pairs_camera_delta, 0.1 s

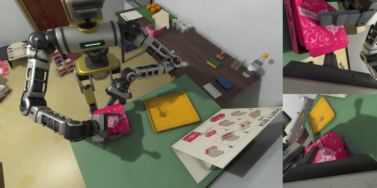R -114 150 668, 65 7 75, 4 99 -13, 88. L -179 72 729, -57 80 17, -73 -39 -56, 0. Base. Camera 1570, 7 -56 -82

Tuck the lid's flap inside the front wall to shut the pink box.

R: position x=+0 y=+0 z=+0 | L: position x=+2 y=+2 z=-4 rotation rx=+2.3 ry=-0.8 rz=+0.7 grip=+1 | base forward=+0 left=+0 turn_left=+0.0
